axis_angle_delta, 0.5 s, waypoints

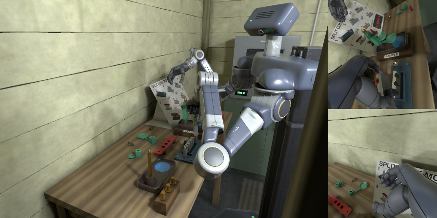R 456 -302 281, 6 70 -71, 100 -9 0, 44, tips 15 17 124, 21 76 126, 4 77 126, -12 77 122, -27 79 109. L 321 53 178, 5 2 -100, -24 97 1, 35, tips 14 -12 124, 14 -79 125, 6 -45 63, -10 -43 56, -22 -41 51. Base. Camera 341 925 547, 14 -93 -34, -99 -15 -1

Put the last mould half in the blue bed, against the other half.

right position: 0.0 0.0 0.0; rotation: -0.80 0.60 -0.01 0.1; gripper: 4.4; thumb: 0.0 0.0 0.0; index: 0.0 0.0 0.0; middle: 0.0 0.1 0.0; ring: 0.0 0.0 0.0; little: 0.0 0.0 0.0
left position: -0.5 -3.8 -8.6; rotation: -0.01 -0.04 -1.00 18.0; gripper: 2.0; thumb: 0.2 -2.4 -0.4; index: 0.3 2.4 -0.5; middle: 0.0 0.0 0.0; ring: 0.0 0.0 0.0; little: 0.0 0.0 0.0
base: 0.0 0.0 0.0
